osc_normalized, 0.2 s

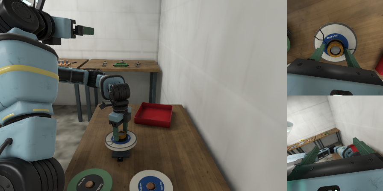R 318 27 554, 27 96 -7, 96 -27 -8, 110. L 452 134 99, 0 0 -100, 50 87 0, 64. Camera 499 -568 572, 7 93 -37, 100 -6 3

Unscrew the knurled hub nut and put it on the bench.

[0.000, 0.000, 0.000, 0.000, 0.000, 0.000, -1.00, -0.001, -0.001, -0.002, 0.000, 0.000, 0.000, 0.36]
